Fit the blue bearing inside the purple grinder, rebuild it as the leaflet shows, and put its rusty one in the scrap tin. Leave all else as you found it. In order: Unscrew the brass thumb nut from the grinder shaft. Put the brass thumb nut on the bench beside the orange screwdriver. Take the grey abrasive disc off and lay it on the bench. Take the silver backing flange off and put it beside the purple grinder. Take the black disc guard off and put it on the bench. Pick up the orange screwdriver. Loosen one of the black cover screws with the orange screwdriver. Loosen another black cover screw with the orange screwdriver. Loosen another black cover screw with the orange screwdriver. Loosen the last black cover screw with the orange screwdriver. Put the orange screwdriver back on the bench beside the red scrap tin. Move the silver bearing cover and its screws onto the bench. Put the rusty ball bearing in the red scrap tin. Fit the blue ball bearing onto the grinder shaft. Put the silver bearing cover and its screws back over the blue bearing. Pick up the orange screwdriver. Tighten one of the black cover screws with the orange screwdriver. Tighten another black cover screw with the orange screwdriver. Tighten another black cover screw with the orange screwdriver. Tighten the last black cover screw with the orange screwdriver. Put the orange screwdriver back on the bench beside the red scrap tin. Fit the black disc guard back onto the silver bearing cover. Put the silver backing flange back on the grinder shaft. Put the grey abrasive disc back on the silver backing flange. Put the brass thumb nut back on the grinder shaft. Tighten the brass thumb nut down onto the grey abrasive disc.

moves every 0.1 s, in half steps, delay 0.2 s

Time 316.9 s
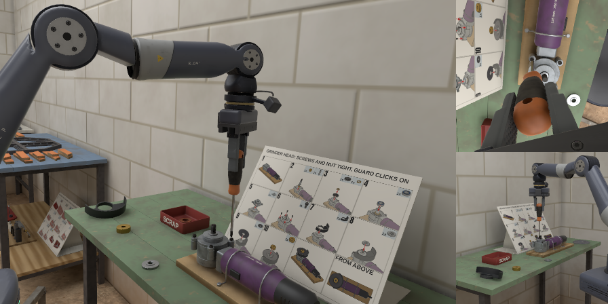C510 R507544436500600500478500402031e432484398

R497504495502592500500
R497504495502614500500
R497504497502618502500
R497504497500618502500
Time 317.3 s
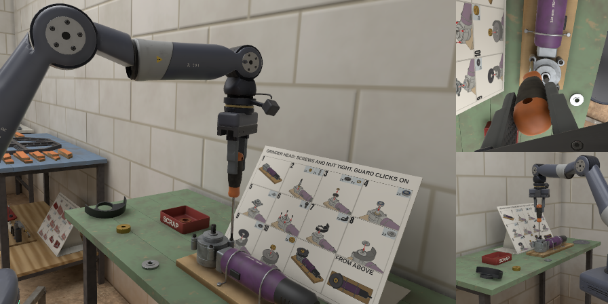C510 R507544436501600500430501428031e432483398

R495504497500618502500
R495504497502618500500
R496504499502620500500
R496504499500620502500
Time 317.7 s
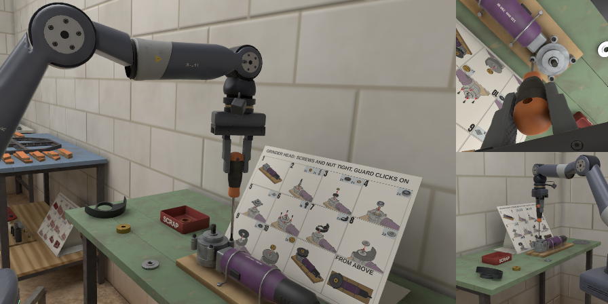C510 R506545436500600500400500497031e431483397

R496504501500618502500
R496504501502618500500
R496504501502618500500
R498504500502620502500
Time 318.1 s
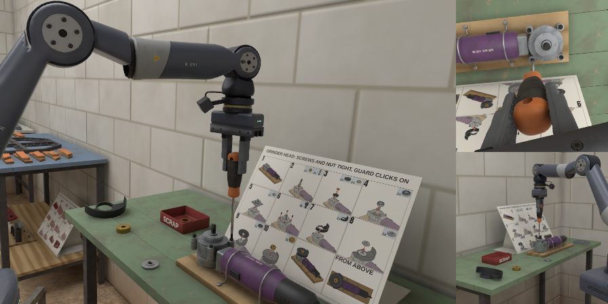C510 R506545436500600500434500575031e431482397

R498504500502622502500
R498504502500618500500
R498504502500618500500
R500504500502618502500
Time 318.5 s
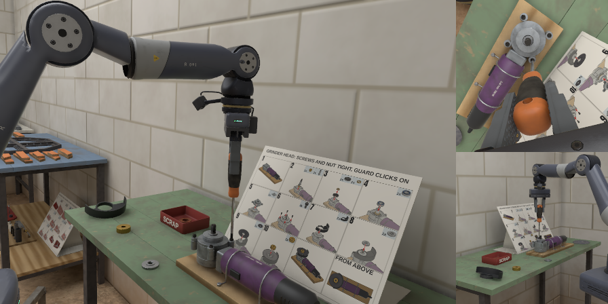C510 R506545437501600500528500596031e431482398

R502504500502620502500
R502504500500618502500
R500504500500620500500
R500504498502618500500
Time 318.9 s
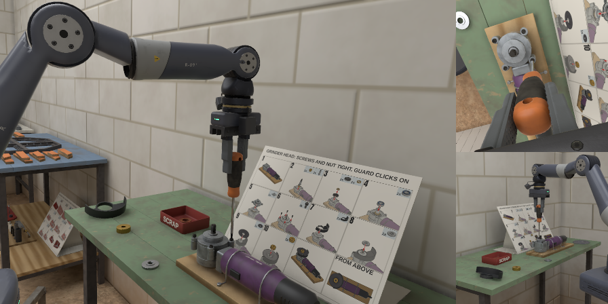C510 R506545437500600500587500550031e432483398

R502504498502612500500
R502504498500572502500
hold
hold
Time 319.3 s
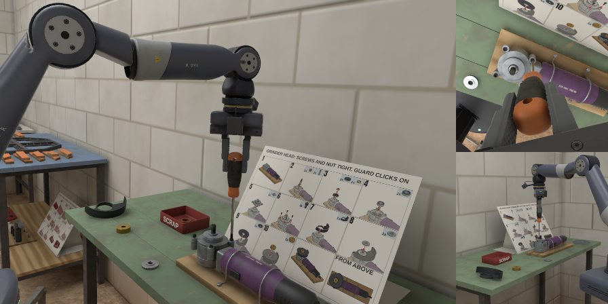C510 R507545437501600500596500471031e432483398

hold
R498496498
R498488498500494500500
R496486499500452500500
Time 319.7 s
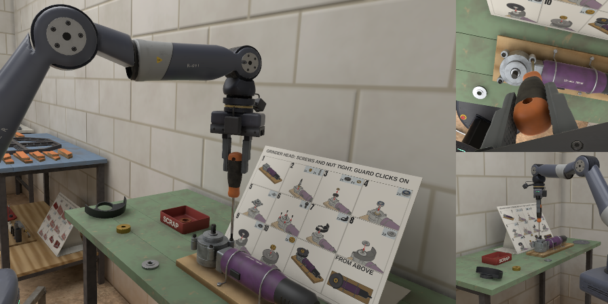C510 R507545437500600500594500467031e432484398

R495492497500408500500
R495496497500388500500
R495498497500384500500
R495498497498384500500
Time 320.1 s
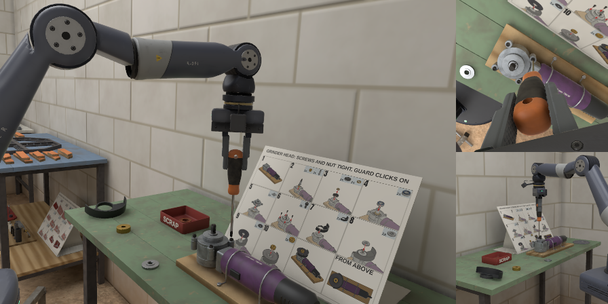C510 R506543437500600500597500524031e432483398

R497498495498384500500
R497498495500384500500
R497498495500382500500
R497498495498382500500
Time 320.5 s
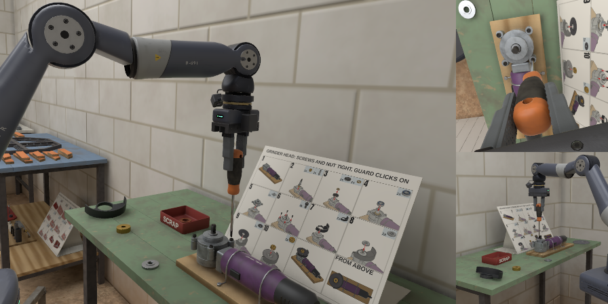C510 R506543437500600500544500590031e431483398

R499498494498384500500
R501498496500384500500
R501498496500384500500
R501500496500382500500
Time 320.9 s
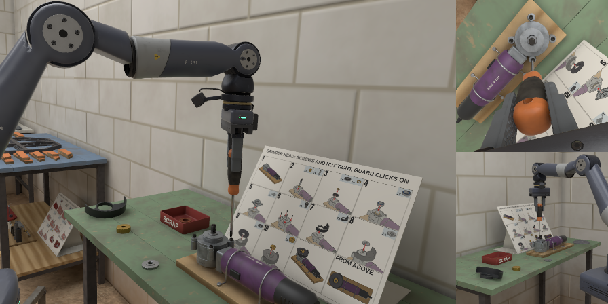C510 R506543436500600500459500591031e431483398

R501500496498384498500
R501498496500384498500
R500496498500384500500
R502498498498384500500
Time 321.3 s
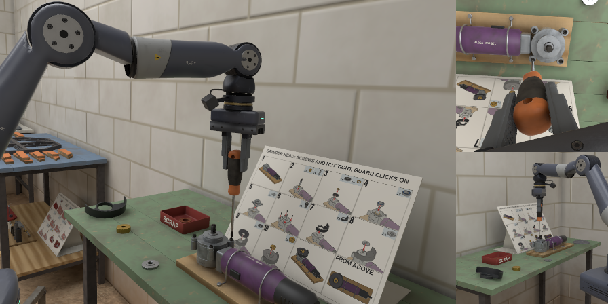C510 R506543436500600500403500525031e431483397

R502498500498382500500
R502498500500382500500
R502498500500382498500
R500498500500382498500
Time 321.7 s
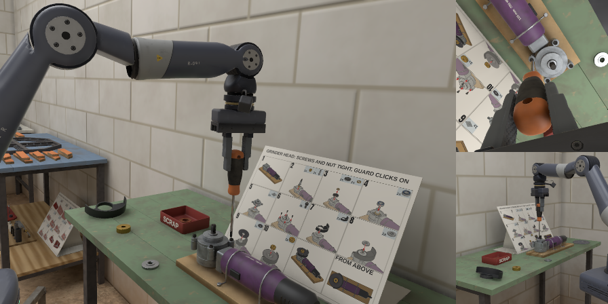C510 R507543436500600500426500433031e432483398

R498498502500392500500
R500506500500430500500
R500514498500482500500
R497510497500546500500
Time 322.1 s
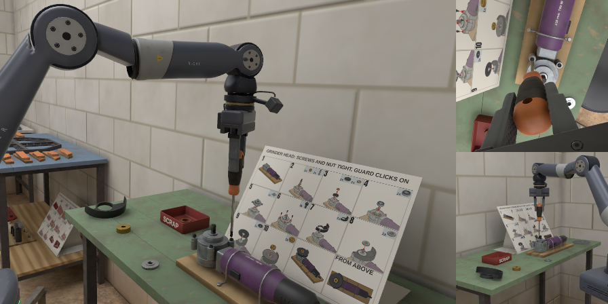C510 R507544436500600500479500402031e432484398

R497506497502594500500
R497504495502614500500
R497504497502620502500
R497504497500618502500
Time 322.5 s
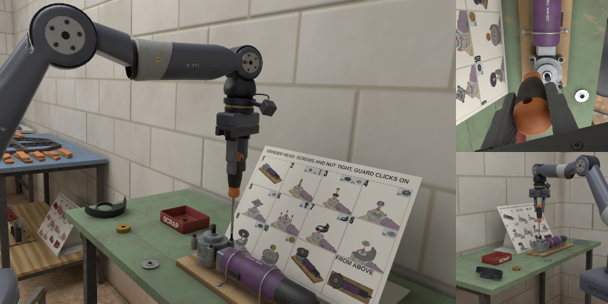C510 R507545436501600500430501428031e432483398

R495504497500616500500
R495504497502620500500
R496504499502620500500
R496504499500620502500
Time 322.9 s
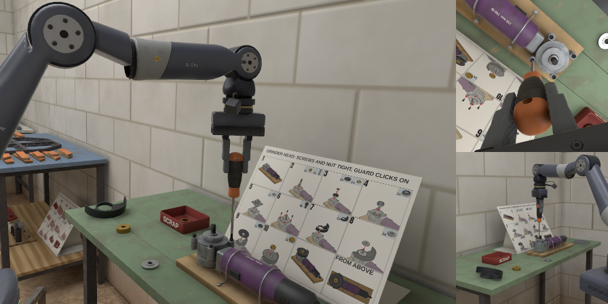C510 R506545436501600500400501508031e431483397

R496504501500620500500
R496504501502620500500
R496504501502618500500
R498504500502618502500
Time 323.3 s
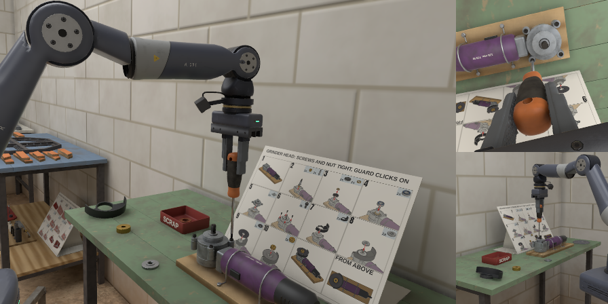C510 R506545436501600500443500582031e431482398

R498504500502620502500
R498504502502618502500
R498504502500618500500
R500504502500620502500
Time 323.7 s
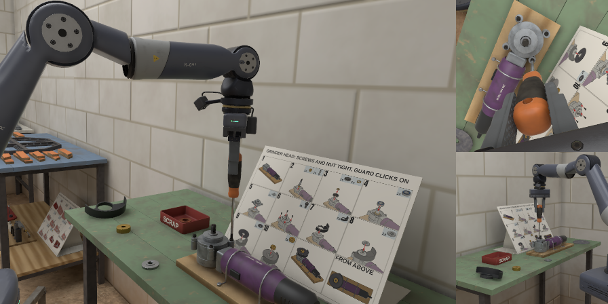C510 R506545437500600500527499596031e431482398

R502504500502620502500
R502504500502618500500
R500504500500618500500
R502504500500620500500
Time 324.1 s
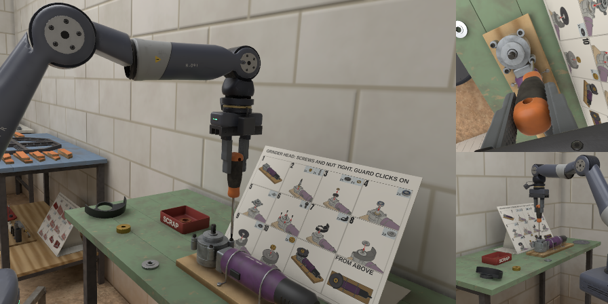C510 R506545437500600500592500540031e432483398

R502502498502612502500
R501496496502568502500
R497488497500518500500
R496486499500458500500
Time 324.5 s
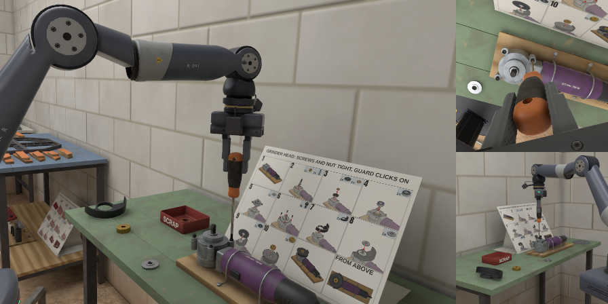C510 R507545437500600500595500469031e432484398

R496492499500408500500
R495498497500386500500
R495498497498384500500
R495496497498386500500
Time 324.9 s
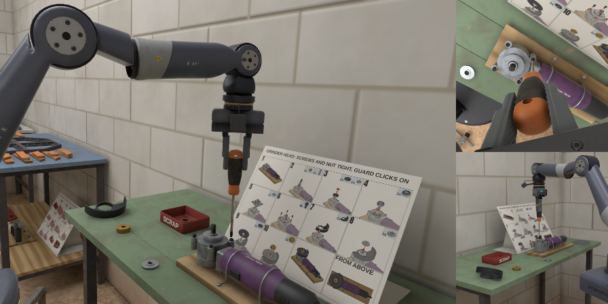C510 R506543437500600500594500534031e432483398

R497498497500382500500
R497498495500382500500
R497498495500384500500
R497498495498382500500
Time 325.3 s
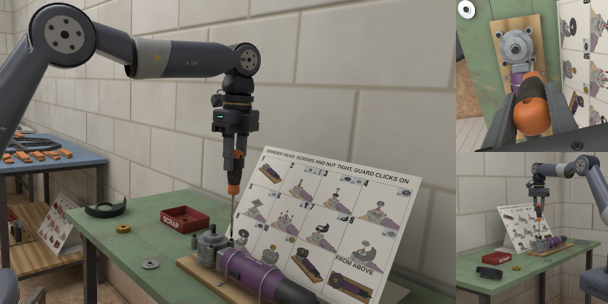C510 R506543437500600500544500590031e431483398

R499498494498384500500
R499498494500384500500
R501498494500382500500
R501498496500382500500
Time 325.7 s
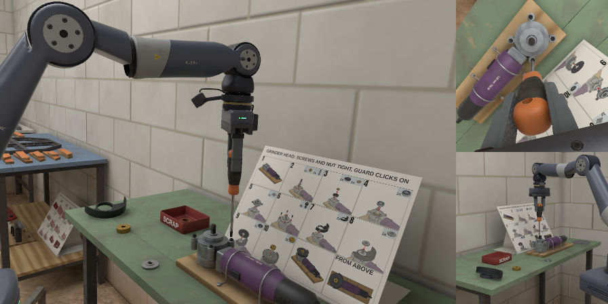C510 R506543436500600500449500586031e431483398

R502500498498384498500
R502500498498382498500
R502498498500384500500
R502498498500382500500
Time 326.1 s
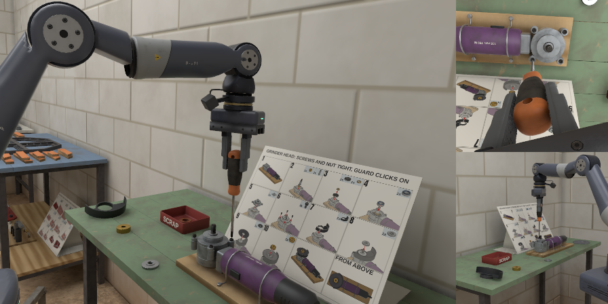C510 R506543436500600500403500526031e431483398

R502498498500382500500
R502496500498382500500
R502496500498382498500
R500498502500382498500
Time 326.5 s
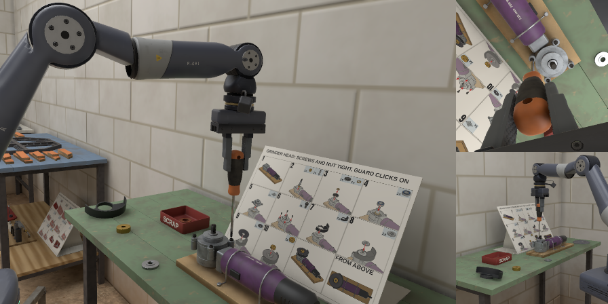C510 R507543436500600500426500433031e432483398

R498498500500392500500
R498498500500432500500
R500498498500474500500
hold
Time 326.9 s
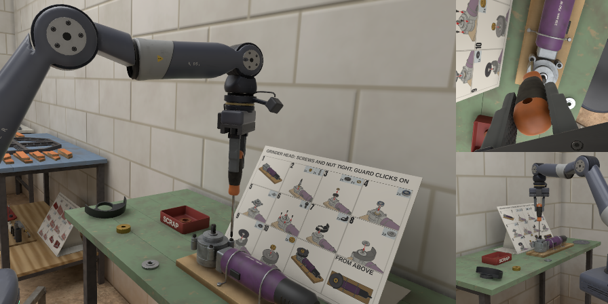C510 R507543436500600500479500402031e432484398

hold
R498506498500506500500
R498514498500514500500
R497510497502540500500
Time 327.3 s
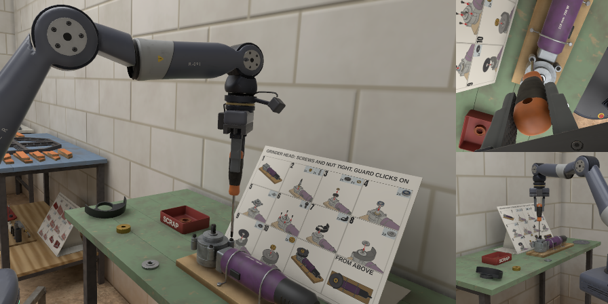C510 R507544436500600500478500402031e432484398

R497504497502566500500
R497504497500584500500
R497504497500590502500
R497504497502592502500
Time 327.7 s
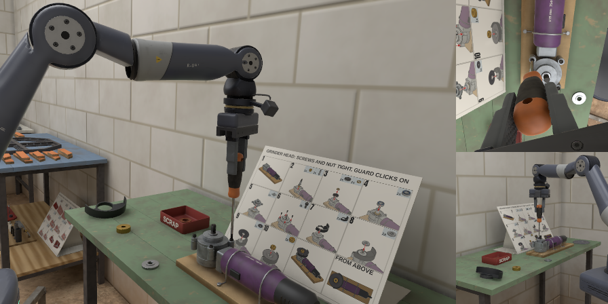C510 R507545436500600500433500426031e432483398

R495504497502592500500
R495504497500592500500
R498504498500594502500
R498504498500592502500
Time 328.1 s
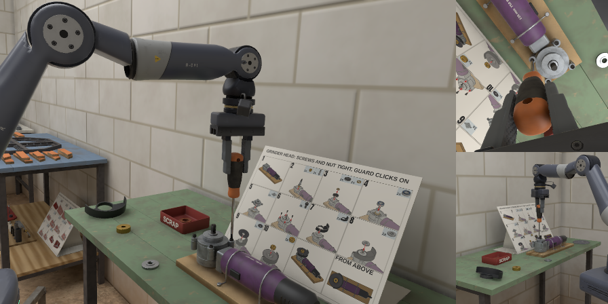C510 R506545436501600500403501478031e431483397

R496504499500592500500
R496504499502592500500
R496504499502594500500
R496504499500592502500
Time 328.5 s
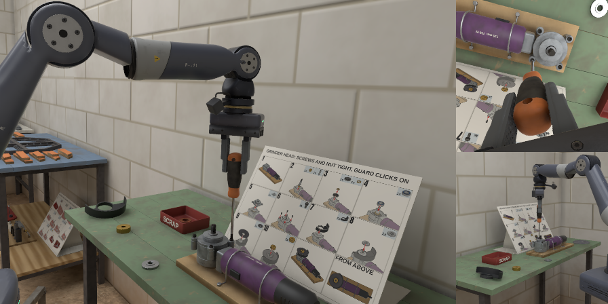C510 R506545436501600500411500545031e431482397

R498504500500594502500
R498504500500594502500
R496504501500594500500
R496504501500594500500
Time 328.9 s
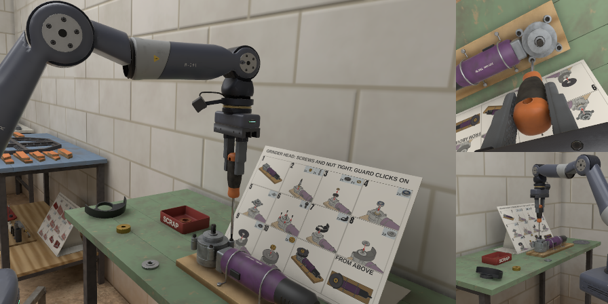C510 R506545436500600500467500594031e431483398

R498504500502592502500
R500504498502572502500
R500498498500490500500
hold
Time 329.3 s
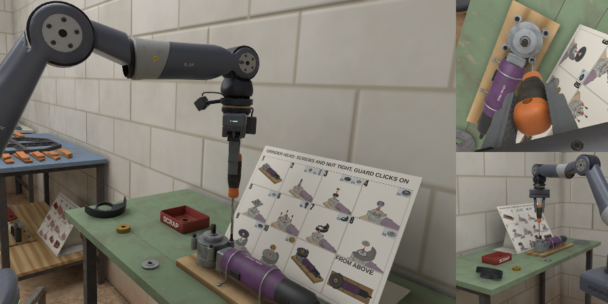C510 R506545437501600500517500599031e431482398

hold
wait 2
R497490497
R497480497500492500500
R493476495500458500500
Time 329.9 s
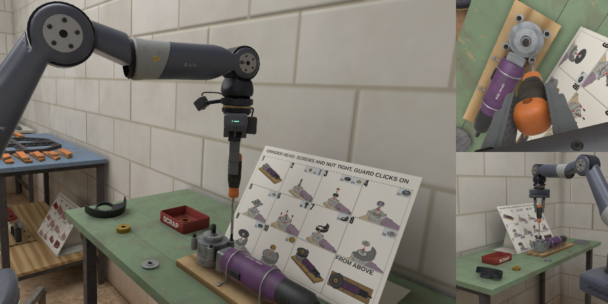C510 R506545437500600500504500600031e431482398

R489478496498422500500
R481470496498404500500
R473462498500402500500
R467460497500400500500
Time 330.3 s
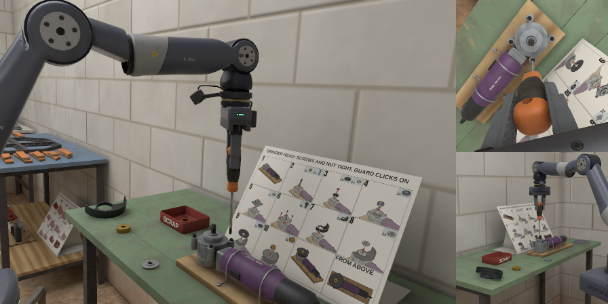C510 R504540436500600500465500594031e429481397

R465464498498402500500
R461476499498400500500
R461494499498402500500
R461510499500402500500
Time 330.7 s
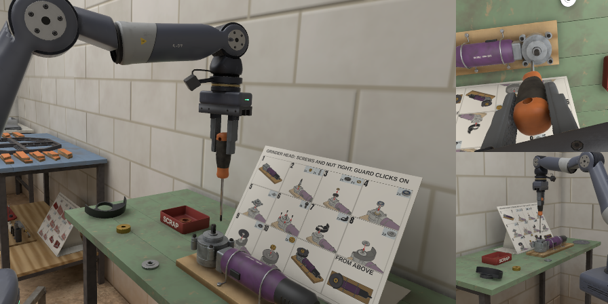C510 R496532436500600500407500536031e423477395

R463524500500404500500
R467532501498402500500
R474534502498402500500
R482528500500402500500
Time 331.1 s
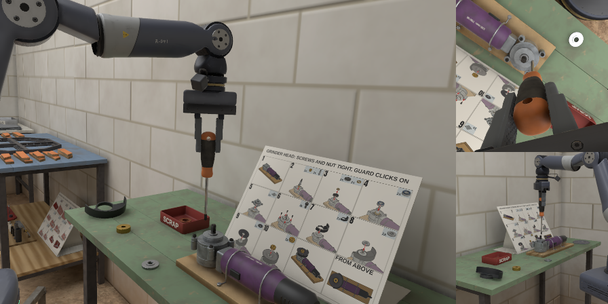C510 R488537437500600500407500464031e417474393

R487520499500402500500
R494508501498402500500
R498502500498408500500
R500510500500442500500
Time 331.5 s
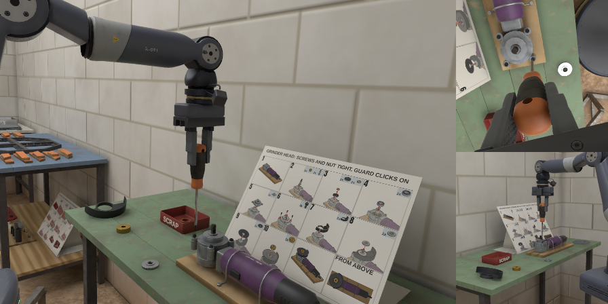C510 R485542437500600500447500415031e415473393

R500518498502488500500
R499512496502546500500
R497504497502592500500
R497504497502612500500
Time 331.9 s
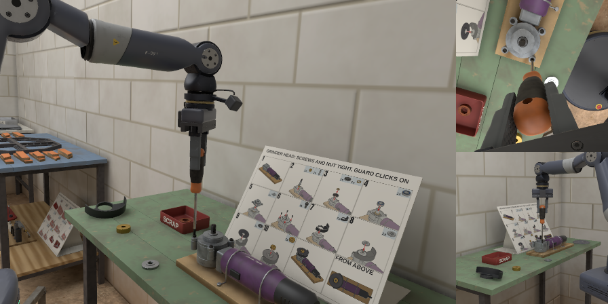C510 R485544437501600500465500406031e415473393

R497504497502620500500
R497504497502620502500
R497504497502618502500
R496504499502618500500
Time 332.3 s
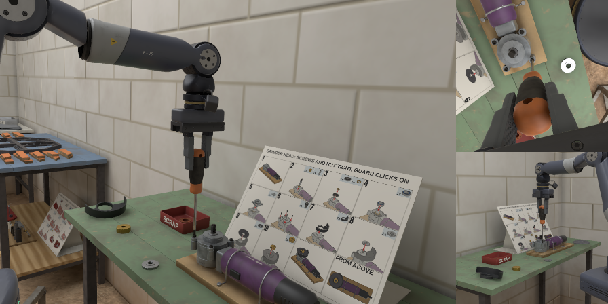C510 R485544437501600500411501455031e415473393

R496504499500620500500
R496504499502618502500
R496504499502618502500
R496504501502618500500
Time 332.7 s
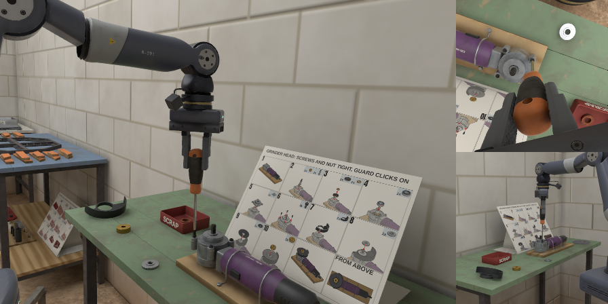C510 R484544437501600500413501550031e414473392

R497504503500620502500
R498504502502620502500
R498504502502618502500
R498504502502620502500
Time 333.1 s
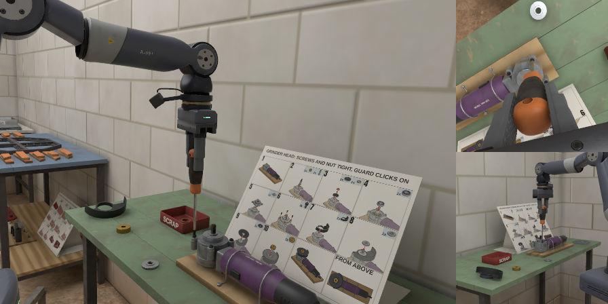C510 R484544437501600500473500596031e414473392

R500504502502620502500
R500504502502620502500
R500504502502620502500
R500504500502620500500
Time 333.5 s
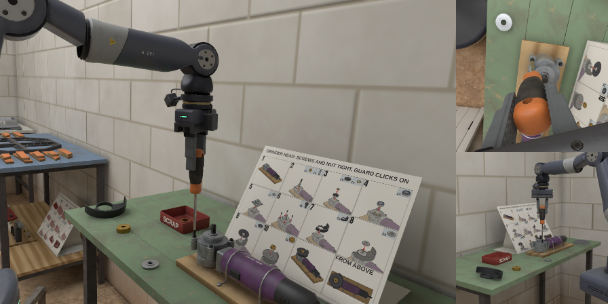C510 R484544438501600500556500583031e414473393

R502504500502620500500
R502504500502620502500
R502504500502610502500
R500504498502572500500
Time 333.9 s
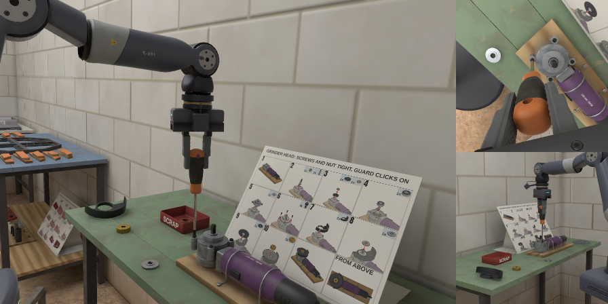C510 R485544438501600500600499498031e415473393

R500504498
R500504498500506502500
hold
hold
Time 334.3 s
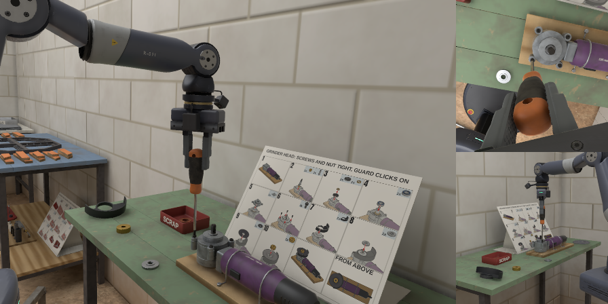C510 R485544438501600500594499467031e415473393

R498496498
R498488498500492500500
R498486498500452500500
R498492498500408500500
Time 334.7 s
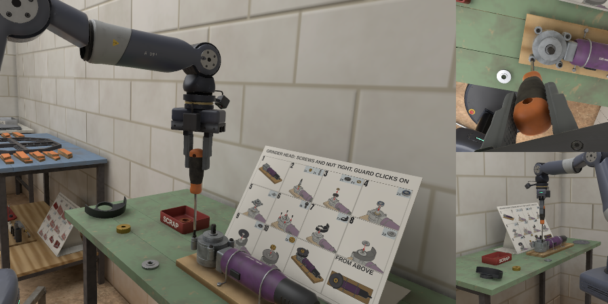C510 R485544438501600500595499469031e415473393

R497498497498388500500
R495498497498384500500
R495498497498384500500
R497498497500384500500
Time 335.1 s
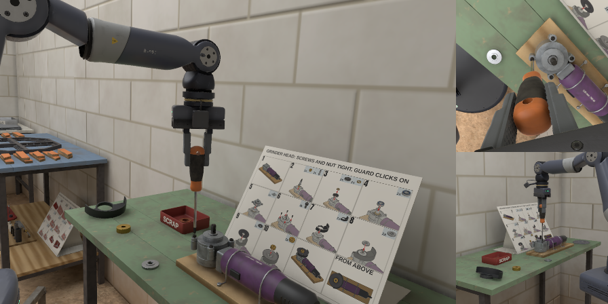C510 R484543438500600500590500544031e414473393

R497500497500382500500
R497498495498382500500
R499498494498382500500
R499498496498384500500
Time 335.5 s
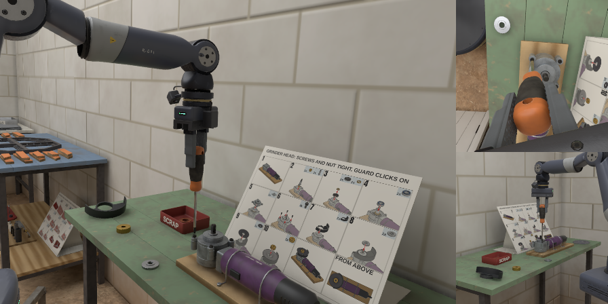C510 R484543438500600500523500597031e414473393

R501500496498382500500
R501500496498384500500
R501498496498384500500
R501498496500384500500
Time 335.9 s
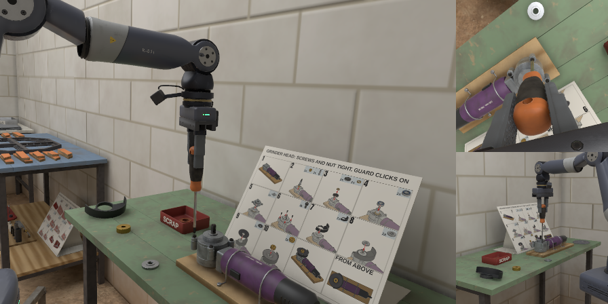C510 R484543437500600500431500572031e414473392

R501498496500384500500
R502498498498384500500
R502498500498384500500
R502498500500382500500
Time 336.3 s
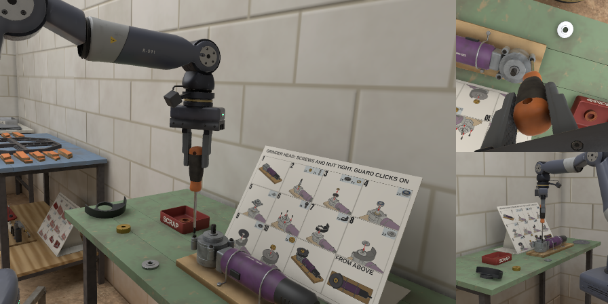C510 R485543437500600500400500504031e414473392

R502498498500382500500
R502498498500384498500
R500498500500384498500
R500500502498390500500
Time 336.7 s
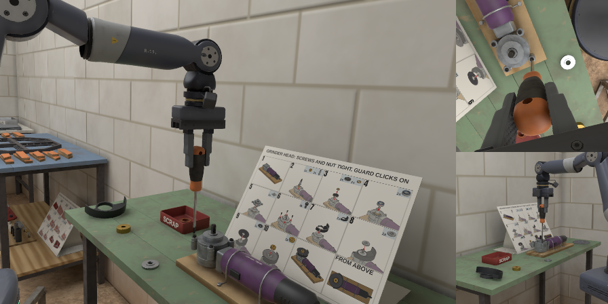C510 R485543437500600500433500425031e415473393

R500508500498430500500
R500514498500482500500
R497510497502546500500
R497506497502594500500
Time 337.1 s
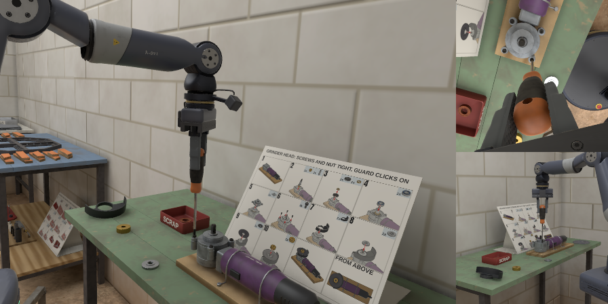C510 R485544437501600500478500402031e415473393

R497504497502616500500
R497504497502618502500
R497504497502620502500
R497504497502618500500
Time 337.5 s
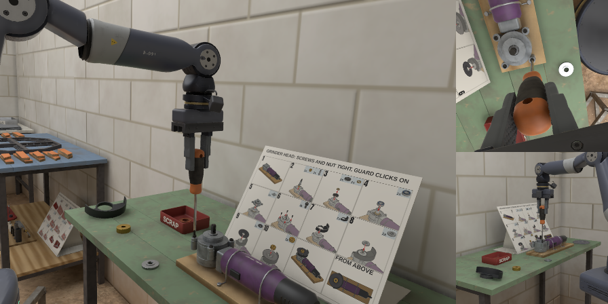C510 R485544437501600500416501445031e415473393

R496504499502620500500
R496504499502618500500
R498504500502618500500
R498504500502620502500
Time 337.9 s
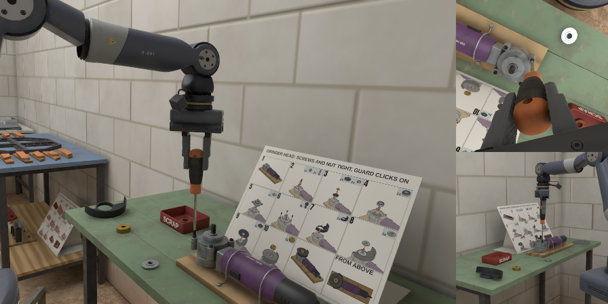C510 R484544437501600500408501540031e414473392

R498504500502620502500
R498504500502620500500
R498504502502620500500
R498504502502618500500
